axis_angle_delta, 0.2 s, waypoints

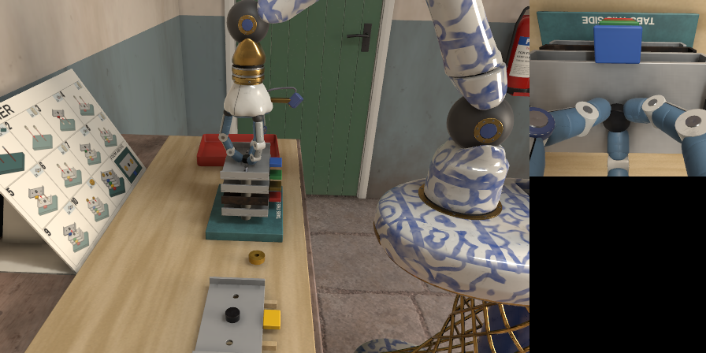R 496 0 151, 0 0 -100, 48 87 0, 15, tips 0 -15 146, 12 7 146, -15 9 146. Base. Camera 440 758 487, 3 -89 -45, -100 -4 2

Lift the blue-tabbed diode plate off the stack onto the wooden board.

position: 0.6 0.0 2.0; rotation: 0.21 -0.97 0.14 0.1; gripper: 0.0; thumb: 0.0 1.7 -0.9; index: -2.1 -1.2 -1.5; middle: 2.4 -1.5 -1.6
base: 0.0 0.0 0.0
